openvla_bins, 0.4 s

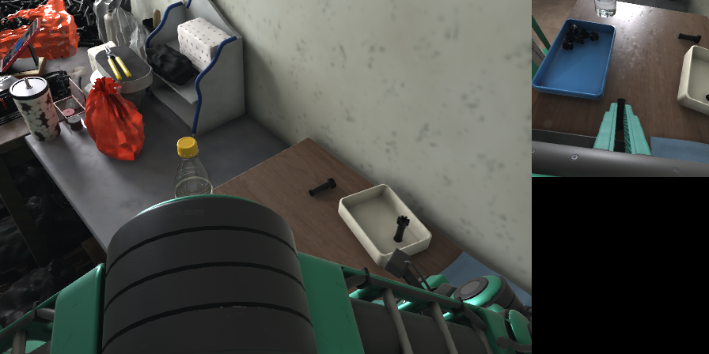R 136 218 776, -38 25 89, 77 -44 46, 13. Camera 720, 0 -72 -70

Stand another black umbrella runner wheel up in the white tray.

136 89 119 120 135 83 0
